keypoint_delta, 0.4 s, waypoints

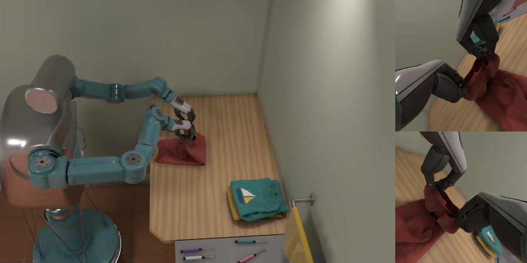R -32 1295 1250, 18 98 0, 94 -17 30, 0, tips 16 43 123, 21 56 125, 4 53 124. L -32 1295 1359, 19 98 0, -93 18 31, 0, tips 17 -41 122, 21 -57 125, 4 -56 124. Base. Camera 2220, 1 71 71, 100 -2 0

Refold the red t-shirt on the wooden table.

R409579502514497499514495499t501513495i499488495m500497499 L410578502512498500512496500t501490496i499511496m500503499 B500500500
